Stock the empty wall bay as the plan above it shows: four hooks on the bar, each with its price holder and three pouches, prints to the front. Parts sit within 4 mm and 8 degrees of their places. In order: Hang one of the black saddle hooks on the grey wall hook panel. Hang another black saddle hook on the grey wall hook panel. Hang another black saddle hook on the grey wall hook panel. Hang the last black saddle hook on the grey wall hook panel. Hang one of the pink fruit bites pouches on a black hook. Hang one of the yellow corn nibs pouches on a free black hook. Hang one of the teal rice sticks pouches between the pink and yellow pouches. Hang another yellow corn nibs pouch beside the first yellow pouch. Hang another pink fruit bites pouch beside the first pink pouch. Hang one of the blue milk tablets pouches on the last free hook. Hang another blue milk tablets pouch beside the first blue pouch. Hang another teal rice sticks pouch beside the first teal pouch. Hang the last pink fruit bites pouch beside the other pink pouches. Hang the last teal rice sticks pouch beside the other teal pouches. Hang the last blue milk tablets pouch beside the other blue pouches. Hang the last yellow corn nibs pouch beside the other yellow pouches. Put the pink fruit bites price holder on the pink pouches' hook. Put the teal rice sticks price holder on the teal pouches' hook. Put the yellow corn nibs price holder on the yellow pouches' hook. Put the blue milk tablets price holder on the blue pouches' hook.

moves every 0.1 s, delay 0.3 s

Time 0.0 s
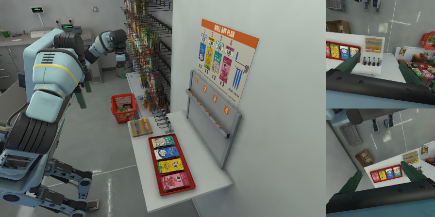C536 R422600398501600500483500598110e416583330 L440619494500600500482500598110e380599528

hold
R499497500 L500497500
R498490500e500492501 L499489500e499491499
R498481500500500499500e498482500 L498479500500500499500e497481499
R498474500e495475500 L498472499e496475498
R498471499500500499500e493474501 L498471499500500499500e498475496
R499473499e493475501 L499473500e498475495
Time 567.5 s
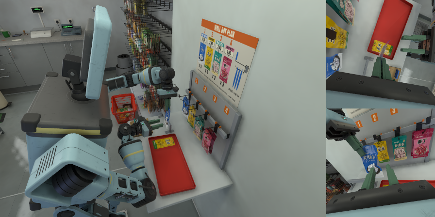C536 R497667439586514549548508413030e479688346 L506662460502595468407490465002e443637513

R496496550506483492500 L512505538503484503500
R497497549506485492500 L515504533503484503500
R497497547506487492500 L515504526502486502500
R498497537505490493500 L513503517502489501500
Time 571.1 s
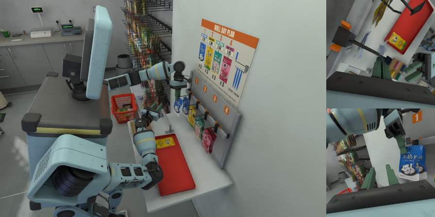C536 R492664483545488588589500454030e486677360 L523663489495595470420479445002e451631507

L504502502
L504502502
L504502501
L504503501
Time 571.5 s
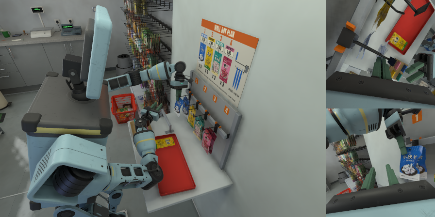C536 R492664483545488588589500454030e486677360 L524664490495595470420478445002e453631506

L504503502
L503502502
L502501501
hold
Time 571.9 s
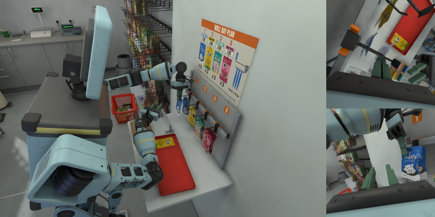C536 R492664483545488588589500454030e486677360 L526665491495595470419478445002e454630505

hold
hold
hold
hold
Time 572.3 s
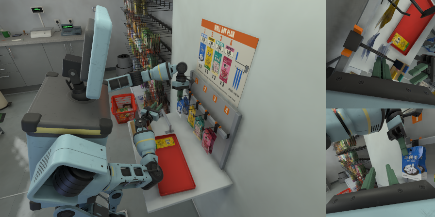C536 R492664483545488588589500454030e486677360 L527666491495595470420478445002e455630504

R503504493495500507495 L502501500501501498500
R505510484489501516500 L504502501502502495500
R506515477485502523500 L505502502502503492500
R506519474481503527500 L506503502502503491500
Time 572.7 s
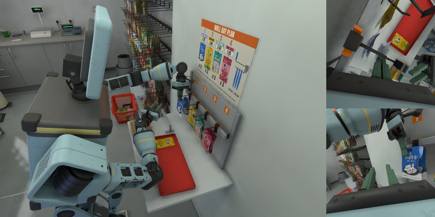C536 R492664483545489589589501454030e486677360 L527666491495595470419479445002e455630504

R506523472479504530500e514490491 L507503503502503491500
R508530467475508534500e510491496 L509502503503504490500
R509538461470512538500e507491502 L510501504503504490500
R508542459467515539500e503491510 L509501503502504493500
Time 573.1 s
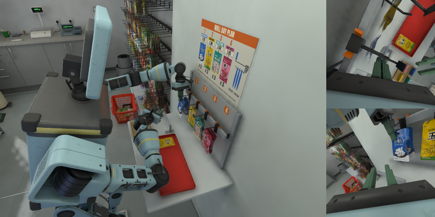C536 R495670475546521586585517450025e492673354 L529667492504596473416488447002e452632506

R508545459465519537500e498492517 L506501502501503496510
R509547461464521533500e494492523 L502500500501501498506
R510545464465521528500 L499500500500500499504
R507536472471518520500 L498500499
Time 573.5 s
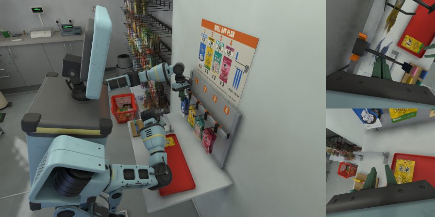C536 R499688457528580553557530424025e495670354 L533668493515596476412502453002e450633508

R504524481480512513500e501486516 L497500499500500500506
R502512490490506506500e504488507 L497500498
Re503495502 L497499499
L497495500
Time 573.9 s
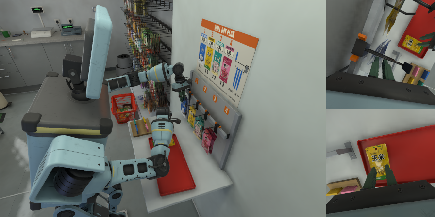C536 R502705443503600506526505404025e493667364 L533668493516596476412503453016e450633508

L497491502
L498484504e499489503
L497481504
L497484504
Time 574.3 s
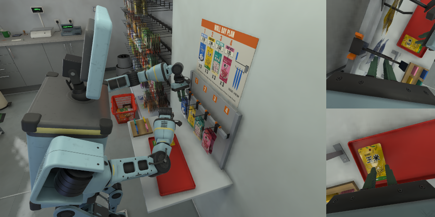C536 R503707442500600500523500403025e494664365 L531666493516596477412503453017e449634509

L498489503
L499494502
hold
hold
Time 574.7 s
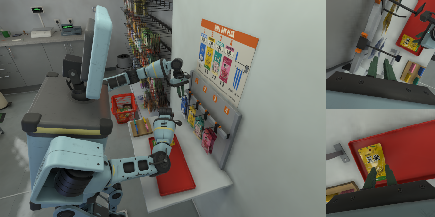C536 R503706442500600500523500403025e494664365 L530659494516596477412503453017e448629510

hold
hold
hold
hold
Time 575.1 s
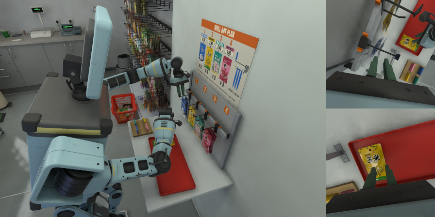C536 R503706442500600500523500403025e494664365 L530658495516596477412503453017e448629510

hold
hold
hold
hold
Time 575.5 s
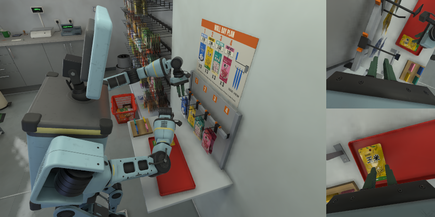C536 R503706442500600500523500403025e494664365 L530658495516596477412503453017e448629510

hold
R501506500500500500505
R502513499500499500500
R503519498500497500500
R503522499500497500500
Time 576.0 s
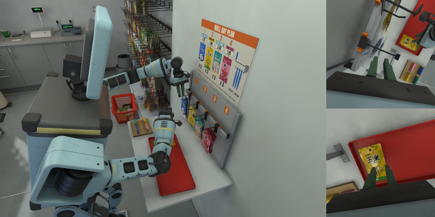C536 R503706442500600500523500403025e494664365 L530658495516596477412503453017e448629510

R502520499
R500514500500499500500
R500509500
R500506500
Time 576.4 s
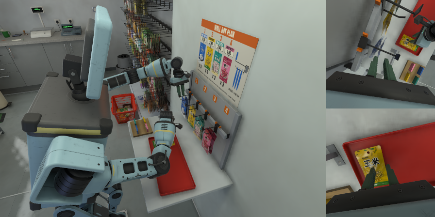C536 R504714441500600500526500403030e493666365 L530658495516596477412503453017e448629510

R500504499
R500503499
hold
R500503499499500500484
